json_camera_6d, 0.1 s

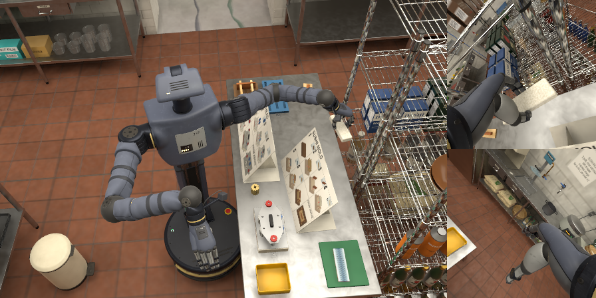R -46 341 1342, 4 60 80, 34 74 -58, 96, tips 15 -12 123, 21 106 124, 4 106 125, -13 107 122, -28 104 102. L 546 -108 1844, 4 61 79, -97 20 -10, 44, tips 15 -17 124, 24 -76 126, 6 -76 126, -10 -43 56, -22 -42 51. Base. Camera 1758, -5 -60 -79
{"right": {"position": [-0.046, 0.341, 1.342], "rotation": [0.940, -0.295, 0.171, 0.338, 0.740, -0.581], "gripper": 0.096, "thumb": [0.015, -0.012, 0.123], "index": [0.021, 0.106, 0.124], "middle": [0.004, 0.106, 0.125], "ring": [-0.013, 0.107, 0.122], "little": [-0.028, 0.104, 0.102]}, "left": {"position": [0.546, -0.108, 1.844], "rotation": [0.225, 0.769, -0.598, -0.973, 0.204, -0.104], "gripper": 0.044, "thumb": [0.015, -0.017, 0.124], "index": [0.024, -0.076, 0.126], "middle": [0.006, -0.076, 0.126], "ring": [-0.010, -0.043, 0.056], "little": [-0.022, -0.042, 0.051]}, "base": [0.000, 0.000, 0.000]}

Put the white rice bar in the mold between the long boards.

{"right": {"position": [-0.047, 0.341, 1.342], "rotation": [0.940, -0.296, 0.170, 0.338, 0.739, -0.582], "gripper": 0.096, "thumb": [0.015, -0.012, 0.123], "index": [0.021, 0.106, 0.124], "middle": [0.004, 0.106, 0.125], "ring": [-0.013, 0.107, 0.122], "little": [-0.028, 0.104, 0.102]}, "left": {"position": [0.545, -0.109, 1.843], "rotation": [0.225, 0.770, -0.597, -0.973, 0.205, -0.103], "gripper": 0.029, "thumb": [0.016, -0.029, 0.122], "index": [0.023, -0.069, 0.125], "middle": [0.006, -0.070, 0.123], "ring": [-0.010, -0.043, 0.056], "little": [-0.022, -0.042, 0.051]}, "base": [-0.005, 0.000, 0.128]}
